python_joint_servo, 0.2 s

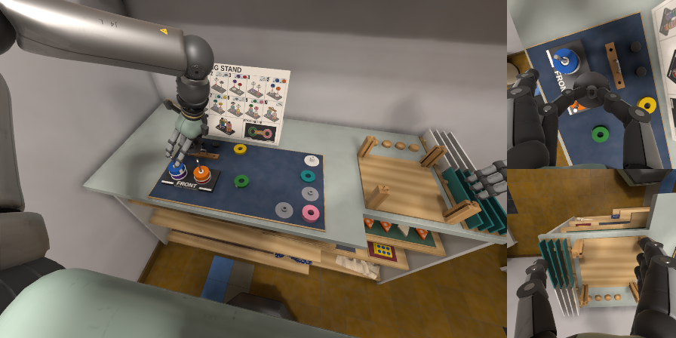R joints -20 129 12 96 -73 35 23, 473 -504 240, 0 0 -100, 0 100 0, 126, tips 0 -75 145, 23 74 147, 0 74 147, -23 74 147. L joints 125 34 -130 105 -78 8 -49, 555 310 157, 13 31 -94, 93 -37 0, 12, tips 0 16 145, 23 -79 145, 0 -14 146, -23 -89 140. Torso joints 673. Base. Head 12 50. Camera 130 14 595, 63 13 -77, 20 -98 0
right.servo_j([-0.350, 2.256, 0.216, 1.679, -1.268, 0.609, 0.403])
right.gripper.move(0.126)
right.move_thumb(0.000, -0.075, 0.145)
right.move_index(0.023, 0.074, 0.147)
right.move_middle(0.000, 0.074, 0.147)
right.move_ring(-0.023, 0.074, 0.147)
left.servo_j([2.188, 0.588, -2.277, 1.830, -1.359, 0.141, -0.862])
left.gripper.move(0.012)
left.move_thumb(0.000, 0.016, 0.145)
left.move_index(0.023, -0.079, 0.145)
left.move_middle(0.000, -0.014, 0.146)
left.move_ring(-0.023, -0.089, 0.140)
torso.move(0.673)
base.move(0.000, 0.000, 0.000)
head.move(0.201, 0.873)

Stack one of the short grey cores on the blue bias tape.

right.servo_j([-0.352, 2.255, 0.216, 1.680, -1.267, 0.607, 0.404])
left.servo_j([2.237, 0.696, -2.329, 1.896, -1.374, 0.116, -0.857])
left.gripper.move(0.000)
left.move_thumb(0.000, 0.006, 0.141)
left.move_middle(0.000, 0.001, 0.140)
left.move_ring(-0.023, -0.090, 0.140)
head.move(0.199, 0.873)
